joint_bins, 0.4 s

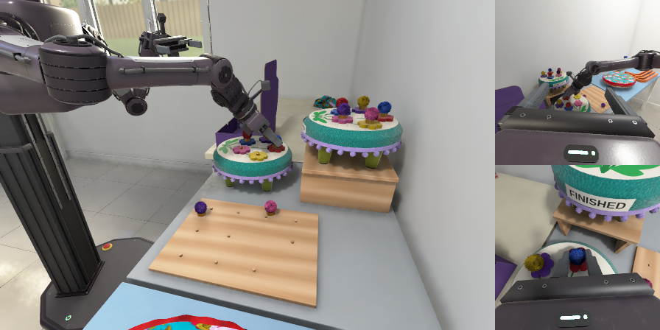R joints 78 36 -85 79 -47 -31 -68, 718 -152 143, 68 6 -73, 9 -100 0, 29. L joints 15 25 18 140 -74 -4 -113, 446 92 402, 56 -83 -7, -83 -55 -12, 110. Torso joints 705. Base. Camera 564 -860 414, 8 89 -44, 99 -10 -2

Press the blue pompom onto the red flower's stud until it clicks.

128 128 127 129 129 127 128 98 128 128 128 128 128 128 128 255 128 128 128 128
